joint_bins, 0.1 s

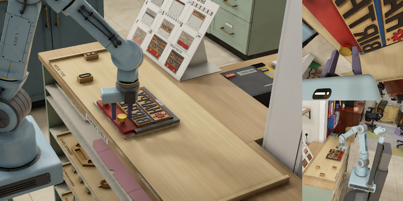R joints 39 10 12 127 -17 50 69, 373 -174 57, 0 -1 -100, 96 -29 0, 35. Torso joints 396. Camera -199 -1320 860, 43 75 -51, 88 -48 3

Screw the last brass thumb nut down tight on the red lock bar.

132 128 134 129 127 128 92 126 128
